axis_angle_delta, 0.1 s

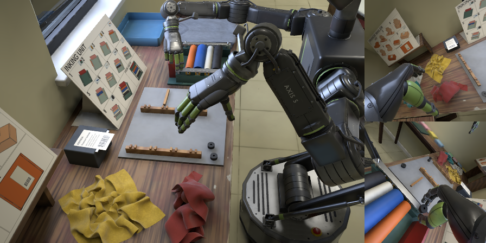R 574 -139 93, 1 1 -100, -28 96 0, 30, tips 15 24 124, 24 70 125, 6 68 125, -10 40 66, -22 39 60. L 401 448 329, 1 0 -100, -97 -25 -1, 96, tips 15 12 123, 21 -106 124, 4 -106 125, -13 -107 122, -28 -104 102. Base. Camera 347 999 829, 14 -72 -67, -99 -15 -5

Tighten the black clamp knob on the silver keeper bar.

right position: 0.0 0.0 0.0; rotation: -0.05 0.04 -1.00 1.2; gripper: 2.2; thumb: 0.0 0.3 0.0; index: 0.0 -0.4 0.0; middle: 0.0 -0.5 0.0; ring: 0.0 0.0 0.0; little: 0.0 0.0 0.0
left position: 0.0 0.0 0.0
